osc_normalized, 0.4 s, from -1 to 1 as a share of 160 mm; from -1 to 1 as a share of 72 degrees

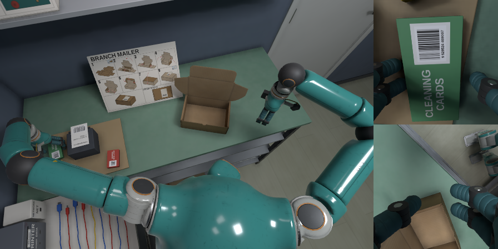R 391 -169 265, -1 0 -100, -94 34 0, 31, tips 0 -24 145, 12 23 147, -12 24 147. L 234 765 27, 0 1 -100, -44 90 1, 70, tips 0 46 146, 12 -44 147, -12 -38 147. Base. Camera -42 102 959, 46 4 -89, 11 -99 1

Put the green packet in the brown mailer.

[0.000, 0.000, 0.000, 0.000, 0.000, 0.000, 0.52, 0.000, 0.000, 0.000, 0.000, 0.000, 0.000, 0.000, 0.000, 0.000, 0.000, 0.000, 0.000, 0.000, 0.000, 0.000, 0.11, 0.000, -0.035, 0.000, 0.000, 0.034, 0.000, 0.000, 0.031, 0.001, 0.000, 0.000, 0.000]
